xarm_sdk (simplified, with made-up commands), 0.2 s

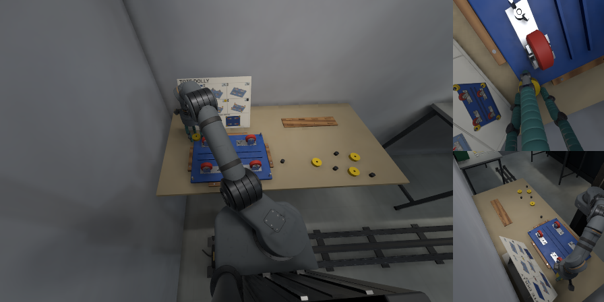R 605 308 34, 0 -1 -100, -97 -25 0, 57. Base. Camera 11 164 735, 56 -4 -83, -6 -100 0
arm.set_servo_cartesian([604.9, 307.7, 33.6, -179.9, -0.5, -75.7])
arm.set_gripper_position(376)
base.move(0.0, 0.0, 0.0)

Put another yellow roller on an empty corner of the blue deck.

arm.set_servo_cartesian([604.9, 307.6, 56.1, -179.9, -0.6, -75.7])
base.move(0.0, -0.1, 0.0)
